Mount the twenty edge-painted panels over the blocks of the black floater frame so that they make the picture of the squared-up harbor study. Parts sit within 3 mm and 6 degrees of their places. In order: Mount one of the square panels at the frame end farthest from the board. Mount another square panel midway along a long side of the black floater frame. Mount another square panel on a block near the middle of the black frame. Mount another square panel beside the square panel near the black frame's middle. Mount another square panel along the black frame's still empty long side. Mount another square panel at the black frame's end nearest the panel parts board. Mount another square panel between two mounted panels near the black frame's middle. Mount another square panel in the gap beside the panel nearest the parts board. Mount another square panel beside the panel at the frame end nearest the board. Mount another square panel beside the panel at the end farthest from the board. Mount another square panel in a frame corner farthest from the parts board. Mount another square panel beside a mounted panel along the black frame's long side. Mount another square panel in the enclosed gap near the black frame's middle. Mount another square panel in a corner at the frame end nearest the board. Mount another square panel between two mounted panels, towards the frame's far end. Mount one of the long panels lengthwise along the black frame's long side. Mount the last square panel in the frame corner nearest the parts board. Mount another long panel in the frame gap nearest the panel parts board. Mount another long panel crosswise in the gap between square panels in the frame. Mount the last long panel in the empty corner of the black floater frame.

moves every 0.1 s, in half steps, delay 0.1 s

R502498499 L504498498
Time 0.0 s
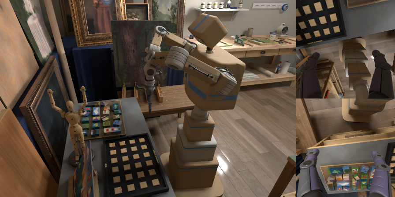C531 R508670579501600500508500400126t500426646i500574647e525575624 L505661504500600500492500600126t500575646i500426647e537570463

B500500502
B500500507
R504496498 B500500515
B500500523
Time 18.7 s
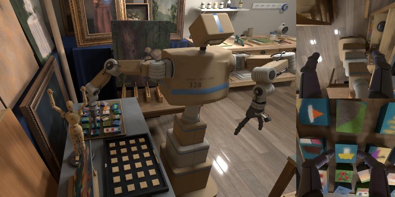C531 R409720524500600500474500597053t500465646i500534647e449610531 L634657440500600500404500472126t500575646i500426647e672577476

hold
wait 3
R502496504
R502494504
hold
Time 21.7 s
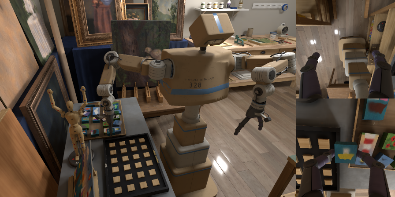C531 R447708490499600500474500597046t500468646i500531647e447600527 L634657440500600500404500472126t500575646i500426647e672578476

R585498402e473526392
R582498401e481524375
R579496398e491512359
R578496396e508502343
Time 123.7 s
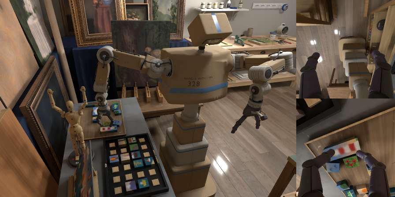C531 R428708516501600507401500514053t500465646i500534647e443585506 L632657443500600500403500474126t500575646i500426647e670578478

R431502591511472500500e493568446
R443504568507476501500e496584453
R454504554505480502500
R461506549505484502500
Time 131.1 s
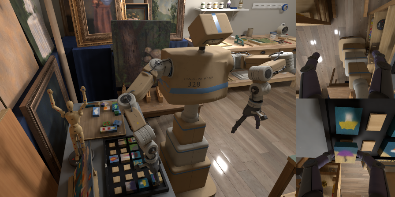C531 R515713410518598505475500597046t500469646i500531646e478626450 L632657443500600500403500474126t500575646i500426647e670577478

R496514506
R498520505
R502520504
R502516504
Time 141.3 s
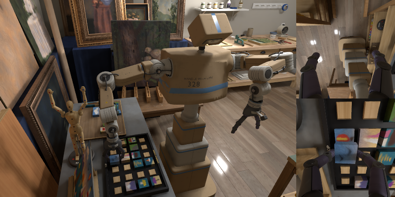C531 R458712434501600500598499522046t500469646i500531646e449617481 L631657443500600500403500474126t500575646i500426647e670578478

R508500465
R504498489
hold
hold
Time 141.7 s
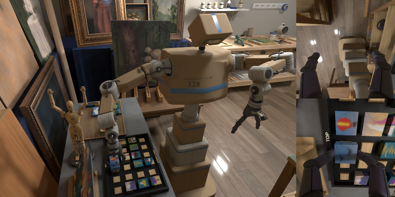C531 R460712429500600500597500524046t500469646i500531646e452622478 L632657443500600500403500474126t500575646i500426647e670578478

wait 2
R502496504
hold
R500494504
hold
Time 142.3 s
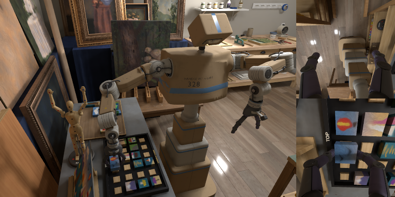C531 R459712430500600500597500524046t500469646i500531646e451622478 L632657443500600500403500474126t500575646i500426647e670578478

R502496504
hold
R503502503500498500500
R503514501
R501522502500498500500
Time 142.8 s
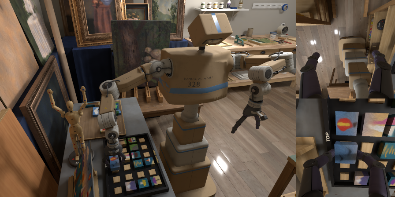C531 R460713430500600500597500525046t500469646i500531646e452623477 L632657443500600500403500474126t500575646i500426647e670578478

R501524502
R503518503
R501510502
R502504504
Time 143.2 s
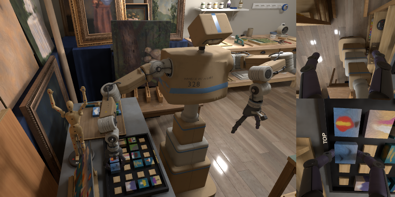C531 R459718429500600500597500526046t500469646i500531646e453626477 L632657443500600500403500474126t500575646i500426647e670578478

hold
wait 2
Rt500505499i500493499
Rt500501500i500499500
R503496503t500498500i500502500
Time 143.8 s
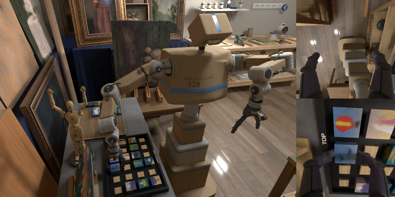C531 R460719429500600500597500526047t500468646i500531647e453626477 L632657443500600500403500474126t500575646i500426647e670578478

Rt500497500i500503500
hold
hold
R502492504
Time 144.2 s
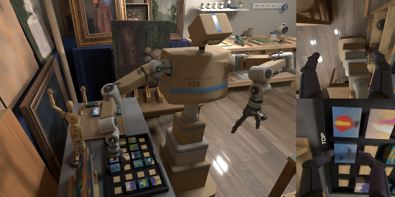C531 R460719429500600500597500526052t500465646i500534647e453626477 L632657443500600500403500474126t500575646i500426647e670578478

R502484504
R500476504
R501470502
R496464515500496500500
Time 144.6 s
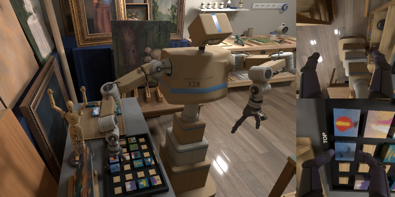C531 R460715429500600500597500526053t500465646i500534647e452624477 L632657443500600500403500474126t500575646i500426647e670578478

R491460539500488500500
R481466570503480501500
R476476597503474501500
R472486614504468500500
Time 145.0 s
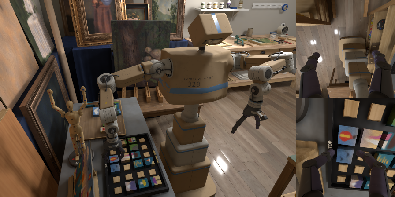C531 R456709442498600501592501538053t500465646i500534647e446607484 L631657443500600500403500474126t500575646i500426647e670578478

R474492622504464500500e501384506
R471496621504464500500
R467496625504466500500
R468496624503466501500
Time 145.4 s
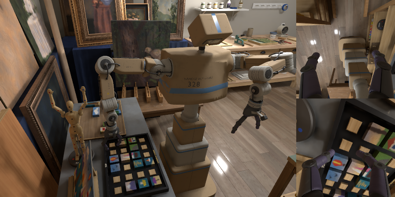C531 R449709468497600504579500561053t500465646i500534647e447586485 L632657443500600500403500474126t500575646i500426647e670578478

R469496621503466501500
R469498621503466503500
R468498624502464504500
R468498622502464504500
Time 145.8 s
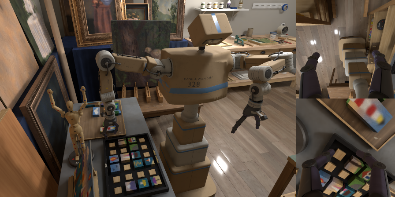C531 R442709493494600505561500579053t500465646i500534647e447582486 L632657443500600500403500474126t500575646i500426647e670578478

R469498621502466504500
R470498623502464505500
R469496621502464505500
R469496621500466504500
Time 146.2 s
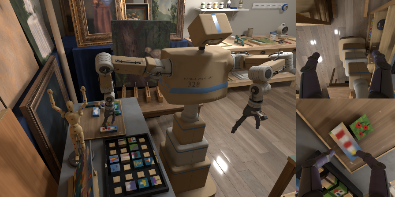C531 R435709519490599505539499592053t500465646i500534647e445590489 L632657443500600500403500474126t500575646i500426647e670578478

R469498621500466504500
R469500621500466504500
R469500621501464506500
R469500621501464506500e502588591
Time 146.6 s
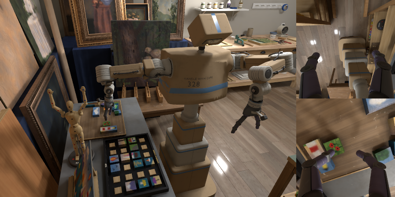C531 R428709544486599503514499599053t500465646i500534647e443610499 L632657443500600500403500474126t500575646i500426647e670578478

R470500623498464505500e510570614
R469502621498466505500
R470510619499468507500
R475512604499472507500
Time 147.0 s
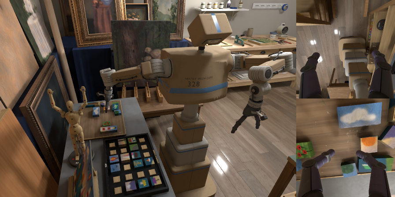C531 R421710570484599498488500599053t500465646i500534647e447623525 L632657443500600500403500474126t500575646i500426647e670578478

R480510582498478505500
R486506550498486505500
R492502521
hold
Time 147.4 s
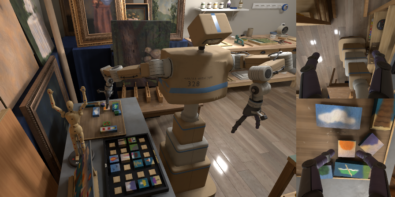C531 R419711582483598496477500597053t500465646i500534647e454624542 L632657444500600500403500474126t500575646i500426647e670578478

hold
hold
hold
hold
hold
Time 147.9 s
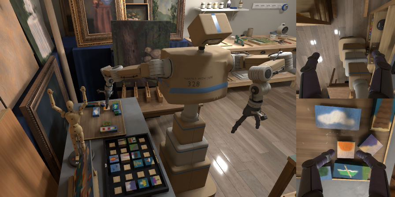C531 R418712582482598496477500597053t500465646i500534647e454624542 L632657443500600500403500474126t500575646i500426647e670578478

hold
R500514500
R501526502
R502526504
R501520502
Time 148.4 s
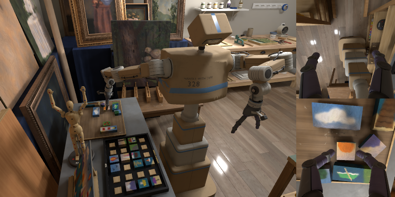C531 R418716582482598496477500597053t500465646i500534647e455626544 L632657443500600500403500474126t500575646i500426647e670578478

R500514500
R501508502
hold
R503498501500498500500
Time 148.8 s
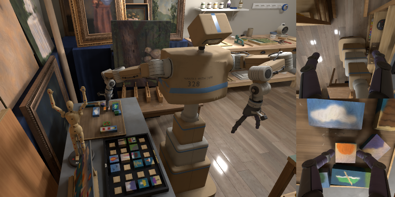C531 R418719582482598496477500597053t500465646i500534647e457627545 L632657443500600500403500474126t500575646i500426647e670578478

hold
hold
Rt500505500i500495500
hold
Rt500505500i500495500
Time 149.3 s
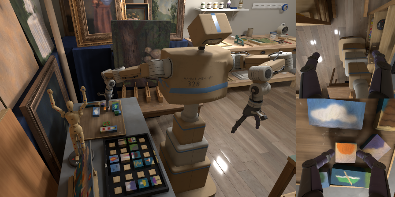C531 R418719582482598496476500597049t500467646i500532647e457627545 L632657443500600500403500474126t500575646i500426647e670578478

Rt500502499i500496499
Rt500505499i500491498
Rt500508498i500486497
Rt500509498
R501488502t500510498i500486497
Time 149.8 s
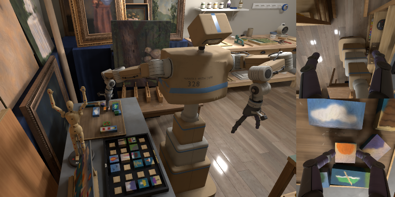C531 R418719582482598496476500597046t500468646i500531646e457627545 L632657443500600500403500474126t500575646i500426647e670578478

R501478502
R503466501
R503460497500502500500
R509458476500514500500e467492442
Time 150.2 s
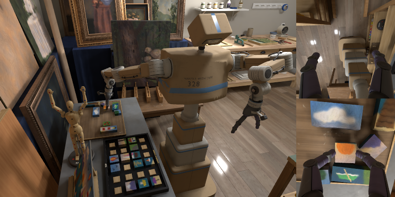C531 R418714582482598496476500597046t500468646i500531646e454624542 L632657443500600500403500474126t500575646i500426647e670578478

R520460452500530500500
R527468424501546502500
R537482402498558501500e458460368
R544492388497566499500
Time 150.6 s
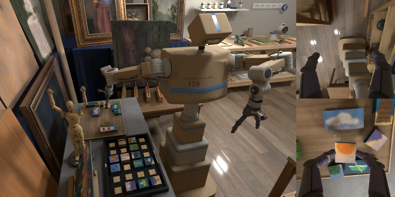C531 R422707570479598501502499600046t500468646i500531646e444620518 L631657443500600500403500474126t500575646i500426647e670578478

R549498381498570496500
R550498378498572496500
R550498378498572496500
R548498384498570496500
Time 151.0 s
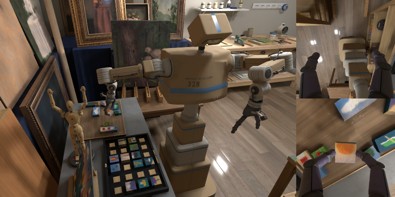C531 R432706545482598509550501587046t500468646i500531646e443603493 L632657443500600500403500474126t500575646i500426647e670578478

R546498384498572496500
R546498383498572496500
R544498383501572497500
R544496383501572497500
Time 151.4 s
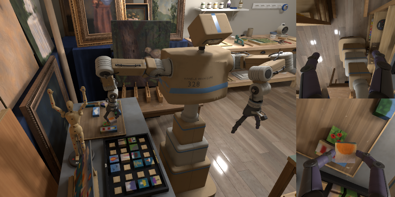C531 R442707520490598516587501550046t500468646i500531646e447586483 L632657443500600500403500474126t500575646i500426647e670578478

R542496384499570498500
R543496382500572500500
R543498386500572500500
R543496386500572500500
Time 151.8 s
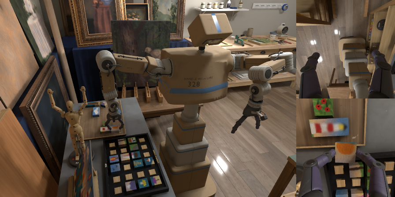C531 R451706495499598519600500500046t500468646i500531646e450581481 L632657443500600500403500474126t500575646i500426647e670578478

R544498383499572498500
R545498385499572498500
R545498385499572498500
R543502386500572500500
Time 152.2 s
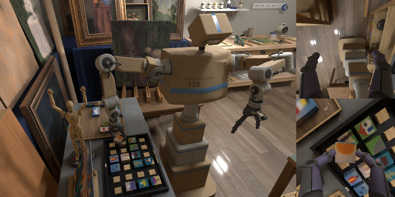C531 R461707470510598516586500450046t500468646i500531646e448588482 L632657443500600500403500474126t500575646i500426647e670578478

R543510386498572501500
R540512390498570501500e499662513
R541512396500568500500e523654492
R539508416500554500500e534596465
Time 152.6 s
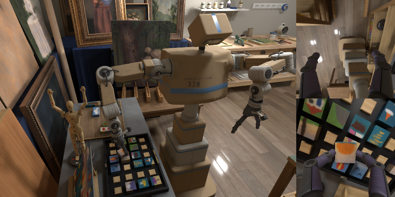C531 R470709445517598509549499413046t500468646i500531646e448616483 L631657443500600500403500474126t500575646i500426647e670578478

R531504438500538500500e530544460
R517500466498522501500e517518475
Re508508488
hold
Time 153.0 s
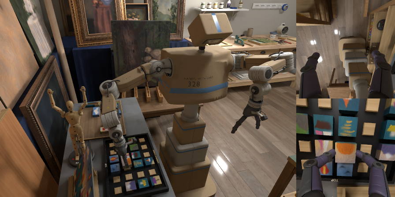C531 R475711433519598505526500403046t500468646i500531646e452622478 L632657443500600500403500474126t500575646i500426647e670578478

hold
hold
R501496502
hold
R500494504
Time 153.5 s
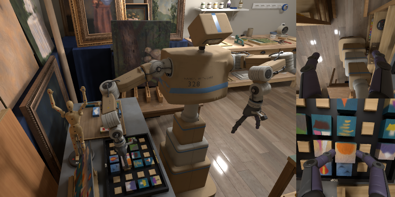C531 R475711433519598504526499403046t500468646i500531646e451622478 L632657443500600500403500474126t500575646i500426647e670578478

hold
hold
hold
R502510504501502502500
R503522503e508510490
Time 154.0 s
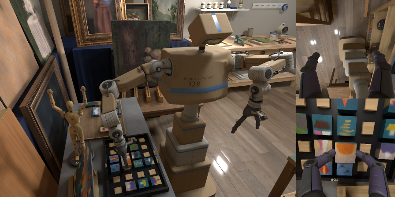C531 R475711433518598504526500403046t500468646i500531646e452622478 L632657443500600500403500474126t500575646i500426647e670578478

R503526503
R499522503
R500514504
R502506504
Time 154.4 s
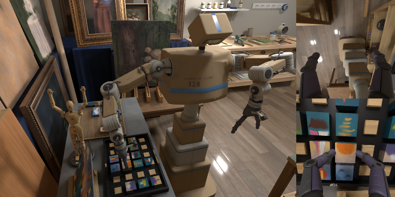C531 R475716433518598505525500403046t500468646i500531646e453624477 L632657443500600500403500474126t500575646i500426647e670578478

hold
hold
hold
hold
